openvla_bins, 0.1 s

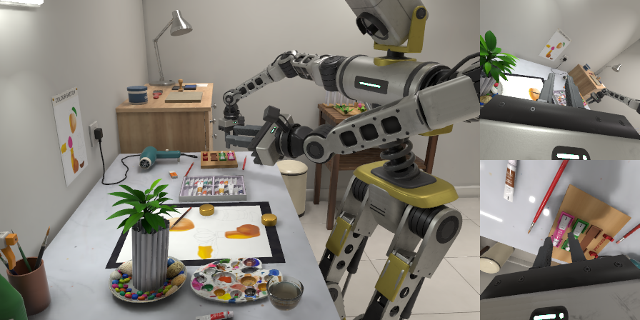R -37 -68 1666, -1 92 38, -74 25 -62, 30. L -9 -55 842, -79 -12 60, 50 -69 52, 22. Base. Camera 572, 0 -94 -34

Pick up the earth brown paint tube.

136 127 126 126 95 116 70 128 128 128 128 128 128 51 128 128 128
